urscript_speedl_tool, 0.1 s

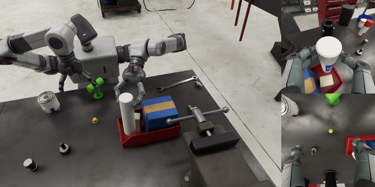R -292 524 569, 0 100 0, 98 0 22, 126, tips 0 -75 146, 12 74 147, -12 74 147. L -70 506 458, -25 53 -81, -95 0 30, 46, tips 0 33 145, 12 -31 146, -12 -31 146. Camera 1674, -2 71 70, 100 3 0

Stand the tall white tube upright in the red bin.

speedl(in_tool([0.001, 0.000, 0.000, 0.00, 0.00, 0.00]), a=5) # right
rq_move(0) # right
set_thumb([0.000, 0.000, 0.000]) # right
set_index([0.000, 0.000, 0.000]) # right
set_middle([0.000, 0.000, 0.000]) # right
speedl(in_tool([-0.113, -0.004, 0.068, 0.00, 0.00, 0.00]), a=5) # left
rq_move(190) # left
set_thumb([0.000, 0.000, 0.000]) # left
set_index([0.000, 0.000, 0.000]) # left
set_middle([0.000, 0.000, 0.000]) # left
